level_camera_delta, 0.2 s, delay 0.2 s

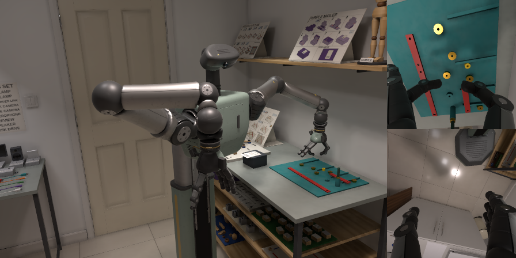R 31 451 856, -1 100 0, 74 0 67, 126, tips 0 -75 145, 23 74 147, 0 74 147, -23 74 147. L 697 689 1737, -4 100 0, 99 4 9, 34, tips 0 26 128, 23 -101 131, 0 -25 131, -23 -102 129. Base. Camera 800, -1 27 96, 100 5 0

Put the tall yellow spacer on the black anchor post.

R499498503500500500500 L499500502500500500500t500500500i500498498m500500500r500501501 B507497496
